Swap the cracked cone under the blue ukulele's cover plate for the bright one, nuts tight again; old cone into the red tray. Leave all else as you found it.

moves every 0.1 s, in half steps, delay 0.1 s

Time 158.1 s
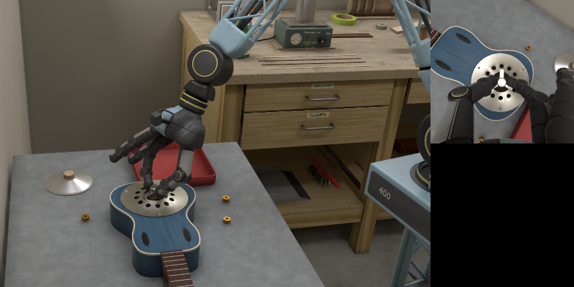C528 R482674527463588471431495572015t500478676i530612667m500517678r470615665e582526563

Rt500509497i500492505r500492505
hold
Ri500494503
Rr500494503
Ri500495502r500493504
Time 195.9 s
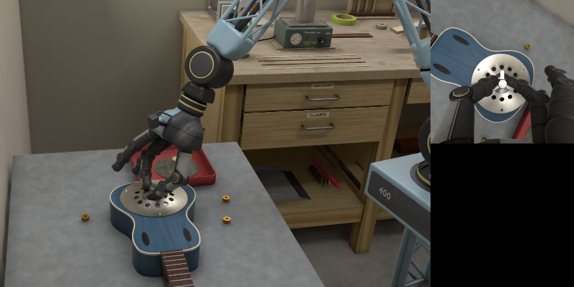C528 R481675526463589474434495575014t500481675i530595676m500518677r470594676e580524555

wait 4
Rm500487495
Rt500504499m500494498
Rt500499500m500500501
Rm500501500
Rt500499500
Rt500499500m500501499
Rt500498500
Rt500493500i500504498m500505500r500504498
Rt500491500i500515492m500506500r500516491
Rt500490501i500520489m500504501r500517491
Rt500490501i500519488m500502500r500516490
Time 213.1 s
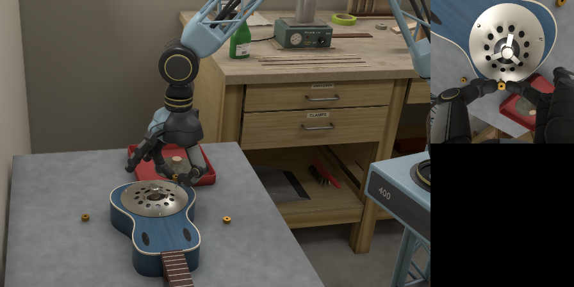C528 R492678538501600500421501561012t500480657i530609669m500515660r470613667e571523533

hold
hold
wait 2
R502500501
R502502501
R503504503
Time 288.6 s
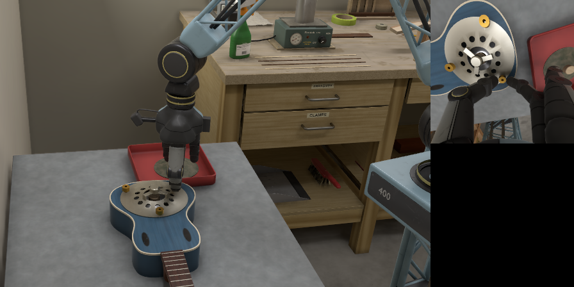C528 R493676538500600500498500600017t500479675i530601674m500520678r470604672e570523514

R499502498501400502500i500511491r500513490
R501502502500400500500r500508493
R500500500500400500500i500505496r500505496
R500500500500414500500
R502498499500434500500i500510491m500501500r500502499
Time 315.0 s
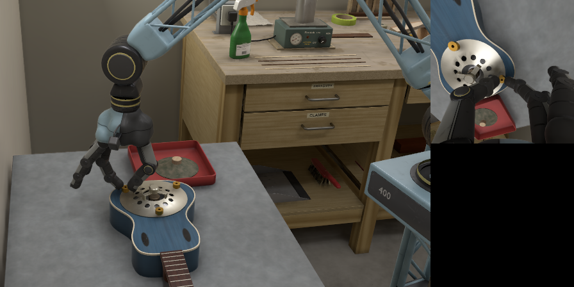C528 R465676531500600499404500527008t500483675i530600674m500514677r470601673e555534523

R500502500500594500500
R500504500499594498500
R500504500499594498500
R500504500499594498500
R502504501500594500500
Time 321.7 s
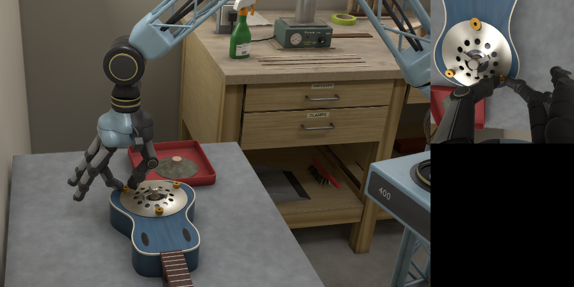C528 R465676531500600500403500476007t500483675i530604672m500514677r470606671e555534529

R501502502499594498500i500498501
R500502500499594498500
R500504500500594500500i500499500
R500504500500594500500
R500502500500594500500
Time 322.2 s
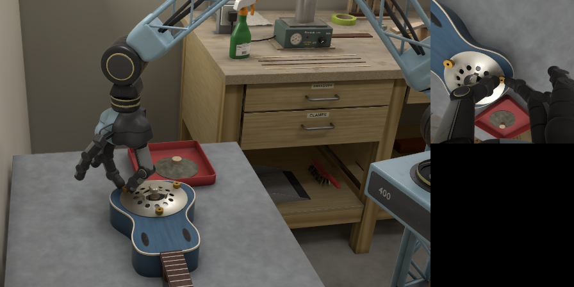C528 R465676531500600500418500557007t500483675i530600674m500514677r470606671e554534519

R500504500499594498500
R502504499499594498500
R502504499500594500500
R502504499500594500500
R500504500499594498500
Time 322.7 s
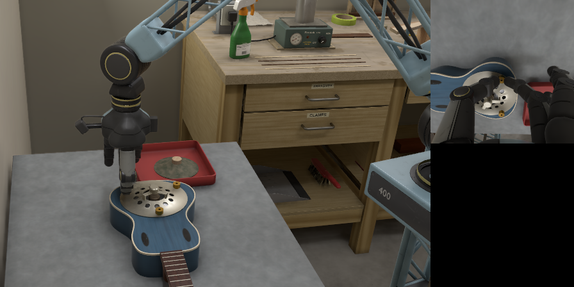C528 R465676531500600500489500599007t500483675i530600674m500513677r470606671e553535508

R499504498499594498500
R499504498500592500500e495510464
R500504500500582500500
R500504500499568498500
R499504498499540498500
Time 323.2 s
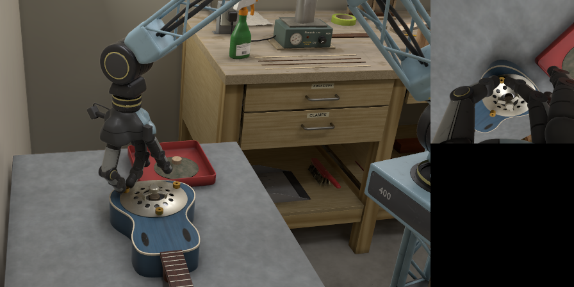C528 R465676531500600499563501577007t500483675i530600674m500514677r470606671e552537499

hold
hold
hold
R500502500502500499500t500501500m500498499r500502499
R500500500t500499500m500499500r500501500
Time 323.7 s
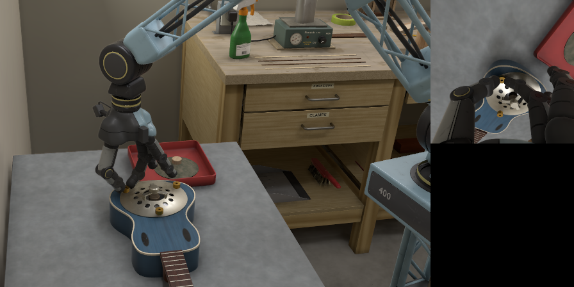C528 R465676531500600500572500569007t500483675i530600674m500514677r470606671e552538496

R499500498500498500500m500501500
R500500500500494500500t500499500m500501500
R500500500500474500500t500499500m500501500
R500500500500448500500t500498500m500502500
R500500500500424500500t500497500m500503500
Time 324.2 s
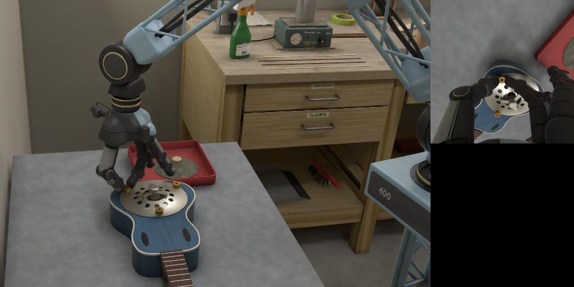C528 R465675531500600500564500577010t500482675i530600674m500515677r470606672e552538497

R500500500501408502500
R500500500501402502500m500501500
R500498500500400500500i500510494m500502500r500508494
R500498500500400500500t500499501i500517489m500502501r500512491
R500498500500400500500t500498501i500519488m500503501r500509493
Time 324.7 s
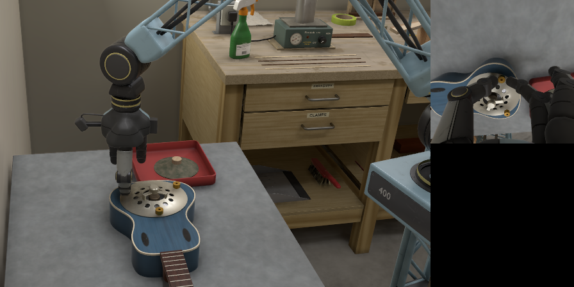C528 R465675531500600500485500599016t500479675i530604671m500518677r470608671e553535506

R500498500500400500500i500515490r500515488
R500496500500400500500i500509493
R500498500500400500500i500504496
R502498499500402500500r500508493
R500500500500402500500i500502498r500505496
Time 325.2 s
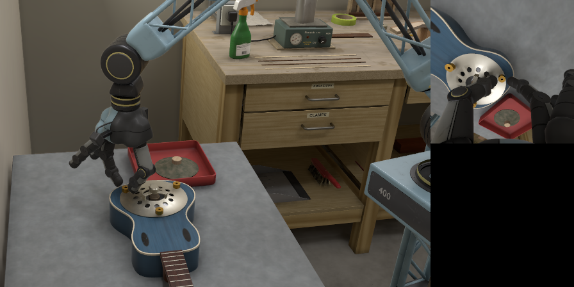C528 R465675531500600501413500549019t500478676i530623658m500520678r470620661e555534517

R500500500500400500500r500504496
R500500500498400501500r500502498e505500550
R500500500498400501500r500501499
R500502500501402502500
R499502498501402502500
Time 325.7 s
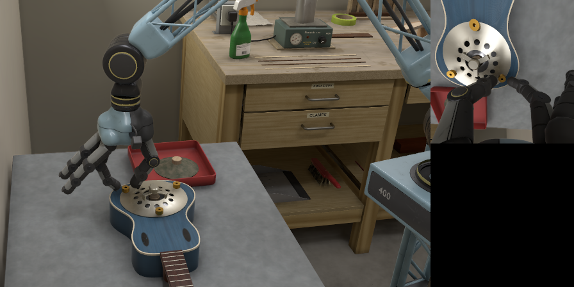C528 R465675531500600500407500462019t500478676i530624657m500521678r470625657e556534528

R502502499500400500500
R501500502500400500500
R500500500500400500500
R501500498500400500500
R502500499500404500500
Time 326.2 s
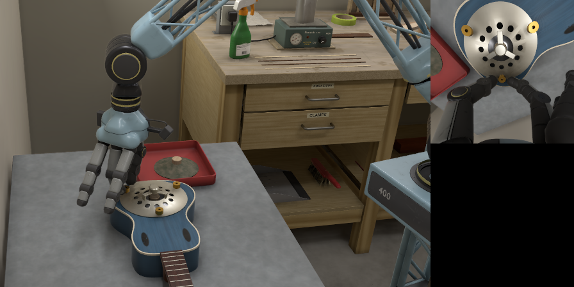C528 R465675531500600500472500404019t500478676i530624657m500521678r470625657e556535539

R501500502501422502500
R500500500501446502500t500501500m500499500
R499500498500472500500t500504500m500495500
hold
Rt500504500m500495500
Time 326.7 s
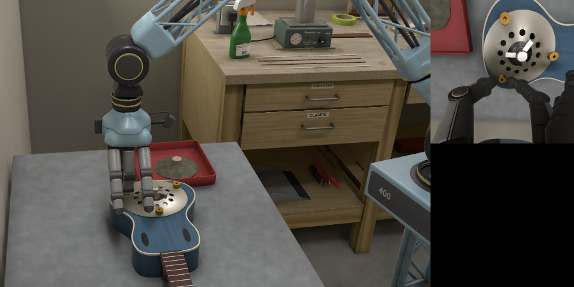C528 R465675531500600500524500403015t500479676i530624657m500518678r470625657e557536546

R502500499500500500500t500502500i500499501m500497499r500499501
Rt500504499i500495504m500493498r500494505
Ri500493506m500493497r500493506
Rt500504499i500492506r500493506
R500500500500504500500t500504499i500492506m500494498r500492506
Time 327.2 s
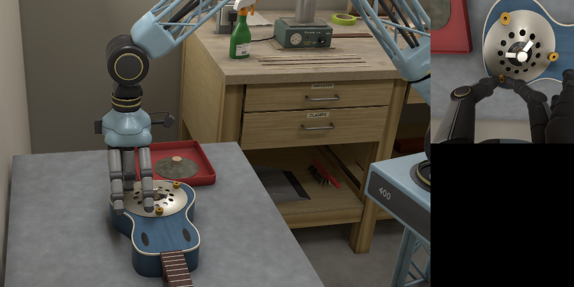C528 R465675531500600500524500403007t500483675i530619661m500513677r470619661e557537546

R500502500500524500500i500492506m500496499r500492506
R500502500500546500500i500492505r500492506
R499504502500570500500i500492505m500496499r500492505e496496478
R498504501500586500500i500492505r500495503
R499504502499594498500i500494504
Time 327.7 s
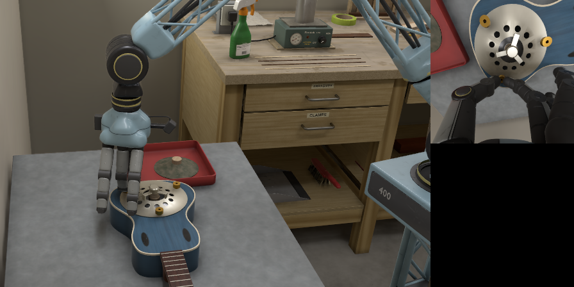C528 R465675531500600500487500401003t500485675i530607669m500511676r470607670e556536543

R500504500499596498500i500495503r500497501
R501504502500596500500i500498501m500497500
R501504502500596500500t500501500i500501499m500498500
R501504502500596500500i500503498r500501499
R501506502499596498500i500505497m500499500r500504498
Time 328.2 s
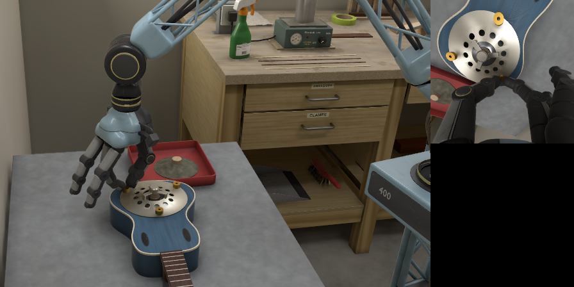C528 R465675531500600500417500445002t500485675i530603672m500511677r470603672e556534533

R501506502499594498500t500500501i500506497r500506497
R501506502499594498500t500499500i500508496m500500501r500507496
R501506502500596500500i500508495m500501501r500507495
R501506502500596500500t500499500i500506496r500507495
R502506501499596498500i500505496r500506496
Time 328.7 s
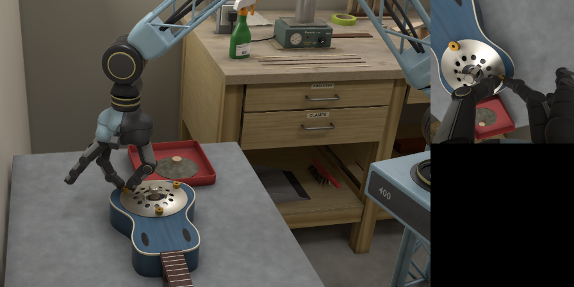C528 R465675531500600500403500526003t500484675i530613666m500511677r470612666e555533523

R502506501499596498500i500505496r500505496
R502506501501596498500
R502506499501594498500r500502498
R502506499499594498500
R502506499500596500500
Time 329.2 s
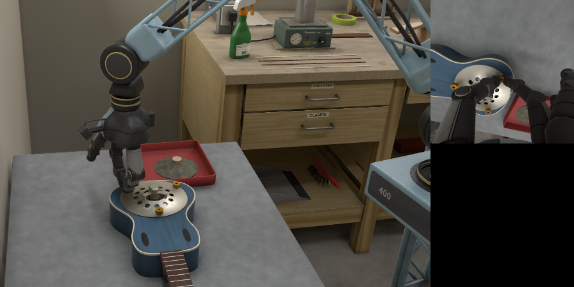C528 R465675531500600500456500590004t500484675i530619662m500512677r470618662e554534512

R502506499500596500500r500500501e495508466
R502506499499596498500i500499501r500499501
R502506499499596498500t500501500i500498501m500499500r500498502
R500506500499594498500i500497502
R499506498500584500500i500497502m500498500r500497502
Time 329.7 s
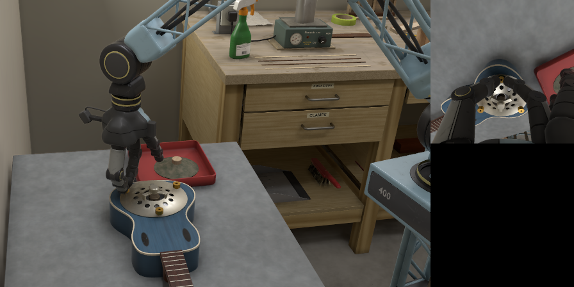C528 R465675531500600500539500592005t500484675i530617663m500512677r470618663e553536503

R500506500500568500500i500498502r500498501
R501506498500540500500i500498502m500498500r500498501
R501506498499516498500r500499501
Ri500500499m500499500
Rt500500501i500502499r500501499
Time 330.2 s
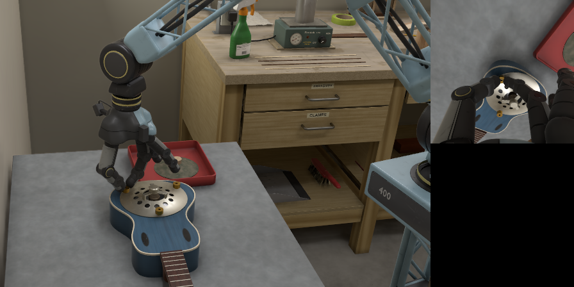C528 R465675532500600500572500569005t500484675i530614665m500512677r470615665e552538496

Rt500500501m500499500
R501504498t500500499i500500501m500499500r500501499
R501502498t500500499i500497502m500501500
R501500498t500499500i500499501r500500501
R499496498i500499500m500501500r500499501
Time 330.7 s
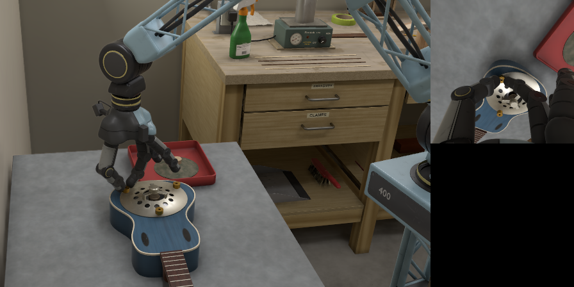C528 R465675531500600500572500569006t500484675i530615665m500513677r470616664e552538496

R500492500t500498500m500501500
R500488500500498500500t500496500m500503500
R500482500500488500500t500493500i500504497m500508500r500504497
R500480500501470502500t500493500i500507494m500509500r500507495
R500484500501442502500i500508494m500507501r500507494
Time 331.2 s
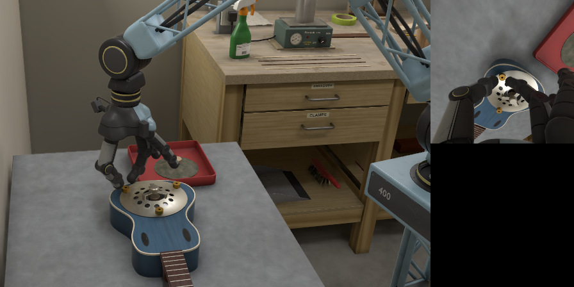C528 R465672531500600500568500574016t500479675i530616664m500518677r470617663e553537497

R502490499500416500500i500507495r500505496
R500492500502404499500r500504496
R500492500500402500500t500499500i500502499
R499492498500402500500i500501499
R500494500501402502500r500503497
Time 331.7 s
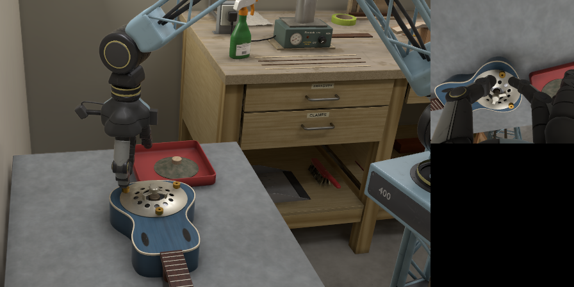C528 R465669531500600500497500600025t500475675i530623658m500523678r470621660e556533505

R500494500501402502500
R500492500500402500500
R500494500500402500500r500503497
R500494500500402500500
R502494499500402500500
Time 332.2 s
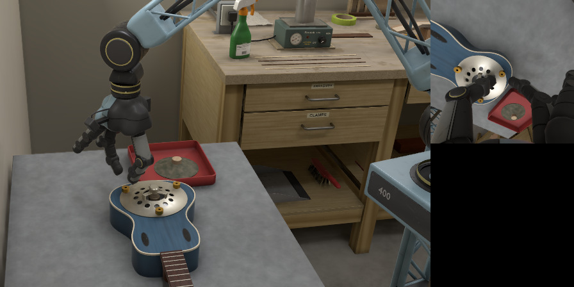C528 R465668531500600500420500561025t500475675i530625657m500523678r470620661e558531514

R500494500500402500500r500503497
R500494500500402500500
R500494500500402500500r500503497
R500494500501402502500r500503497
R498496501501402502500r500503497
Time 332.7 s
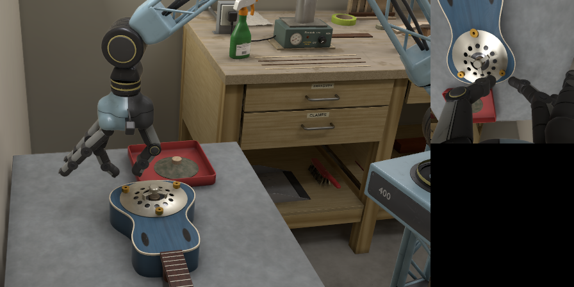C528 R465667531500600500403500476025t500475675i530625657m500523678r470617663e559530524

R500498500500402500500e503502545
R499498498500402500500r500505496
R500498500500402500500r500506495
R500498500500402500500
R500502500500402500500r500505496
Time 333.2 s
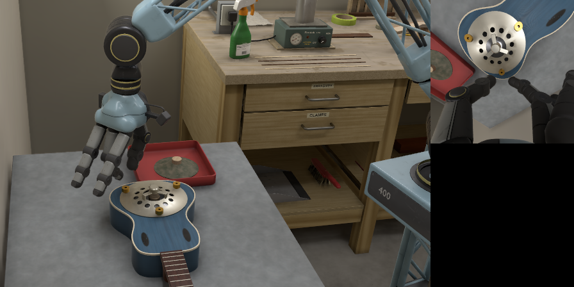C528 R465666531500600500457500410025t500475675i530625657m500523678r470618663e560531534

R500506500500410500500r500505496
R500508500500424500500r500505496
R500510500500448500500r500503497
R500508500500472500500
R500506500
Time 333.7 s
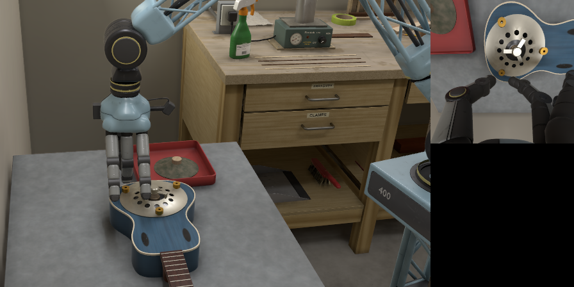C528 R465668531500600500522500402025t500475675i530625657m500523678r470623658e560533542

hold
hold
R500500500500500500500
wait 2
R500504500t500502500m500498500
R500510500i500498501m500495499r500499501
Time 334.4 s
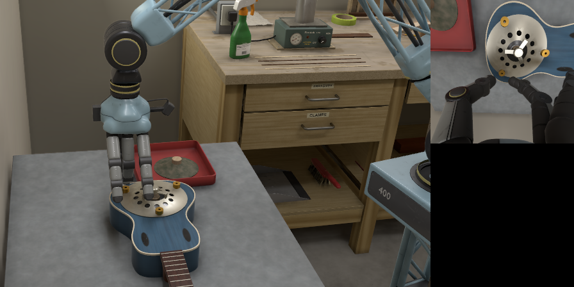C528 R465668531500600500524500403025t500475675i530625657m500523678r470624657e559533543

R500520500t500500501i500500499m500499500r500501500
R501526502t500500501i500501499m500499499
R501528502t500501500m500501500
R501524502
R502516499
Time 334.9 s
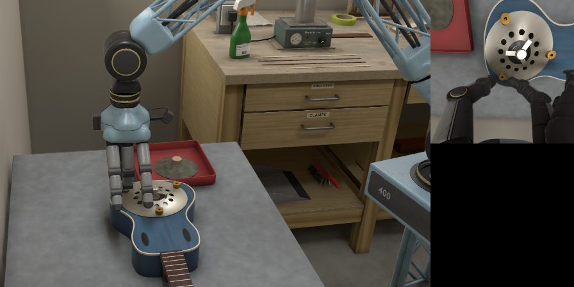C528 R465674531500600500524500403021t500476676i530625656m500521677r470624657e557535543

R502510499t500502500m500500501
Rt500505500m500496500
R500502500
Rt500505500m500495500
Rt500501500i500499501m500498500
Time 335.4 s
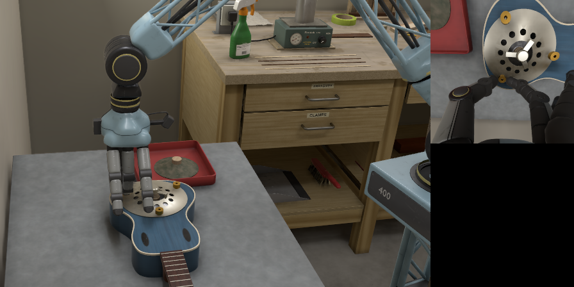C528 R465676531500600500524500403014t500480676i530625656m500518678r470624658e556536543

Rt500504499i500495504m500494498r500498502
Rt500504498i500493506m500493497r500494505
Rt500505498i500493506r500491507
R500500500500504500500i500492506r500491507
R500502500500522500500t500503499i500492506m500495499r500492506
R500502500500546500500i500492506r500492505
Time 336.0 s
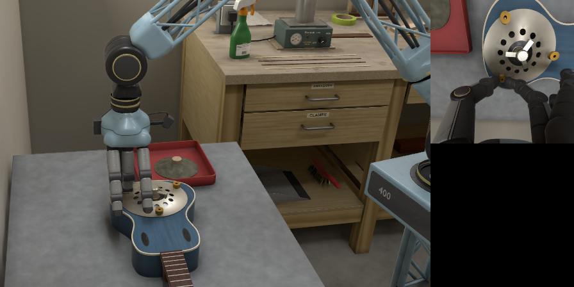C528 R465676531500600500523500403008t500483675i530617663m500514677r470616664e556536543

R500502500500570500500i500492505r500493504
R500504500500586500500i500492505r500494503
R500504500500594500500r500493504
R500504500500596500500i500494503r500494503
R500504500499596498500
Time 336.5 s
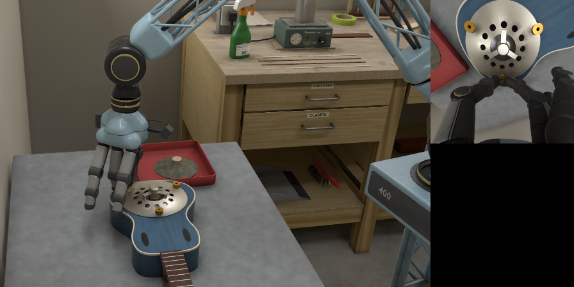C528 R465676531500600500462500407006t500484675i530605671m500513677r470605671e556535535

R500504500499596498500
R500504500500596500500
R502504499500594500500
R501504498500594500500
R499506498499596498500
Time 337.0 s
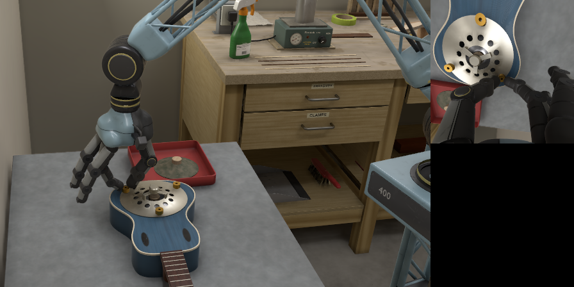C528 R465676531500600500406500467006t500484675i530601673m500513677r470600673e555534525

R500504500498596499500
R499506498498596501500
R499506498500596500500
R499506496500596500500i500499501e495506464
R499506498499594498500
